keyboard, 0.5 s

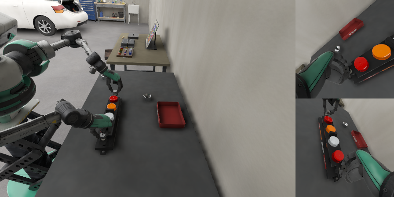R -172 508 429, 0 100 -1, 66 1 75, 16, tips 17 32 124, 23 62 124, 6 63 124, -10 41 57, -22 41 52. L -178 505 773, 0 100 0, -100 0 -4, 16, tips 15 -31 124, 24 -63 125, 6 -61 125, -10 -41 58, -21 -41 52. Base. Camera 596, 3 58 81, 100 -5 0

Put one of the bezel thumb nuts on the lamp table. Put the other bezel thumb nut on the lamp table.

R> a1 q49 x15 ring -1 1 -1 L> s1 q49 x15 thumb 0 1 0 ring -1 -2 -1
